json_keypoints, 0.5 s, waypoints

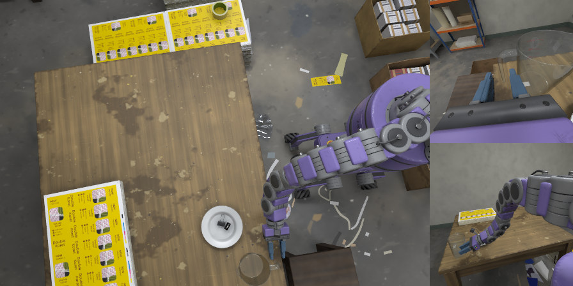R 561 434 104, 4 92 -39, 100 -2 6, 36. Base. Camera 782 269 1561, -3 -21 -98, -99 13 0
{"arm": {"points": [555.8, 323.6, 151.8, 532.5, 434.2, 102.8, 588.5, 433.3, 106.2]}, "base": [0.0, 0.0, 0.000]}

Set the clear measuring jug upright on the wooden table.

{"arm": {"points": [556.6, 265.2, 198.6, 531.9, 375.7, 149.9, 587.9, 375.3, 152.8]}, "base": [-0.1, 0.0, 0.000]}
